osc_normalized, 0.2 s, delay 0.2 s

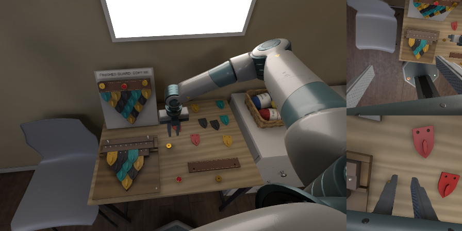R 559 -201 70, 0 0 -100, -21 -98 0, 28. L 611 169 690, 0 0 -100, 0 -100 0, 128. Base. Head -21 50. Camera 128 -29 769, 59 -24 -77, -37 -93 0

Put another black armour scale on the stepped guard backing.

[0.048, -0.285, -0.009, 0.003, 0.002, 0.016, 0.56, 0.000, 0.000, 0.000, 0.000, 0.000, 0.000, -1.00, 0.000, 0.000, 0.000, 0.000, 0.000]
